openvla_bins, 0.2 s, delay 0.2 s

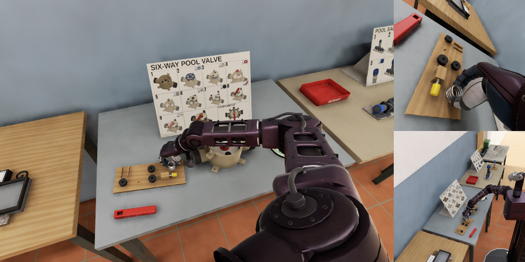R -94 121 703, 0 66 75, -98 -15 14, 23, tips 13 20 104, 21 55 106, 5 56 105, -8 34 54, -18 33 49. Base. Camera 1456, 0 -67 -75

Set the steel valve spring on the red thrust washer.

129 124 125 128 128 128 24 128 128 128 128 128 128 128 128 128 128 128 127 128 128 128 128 128 128
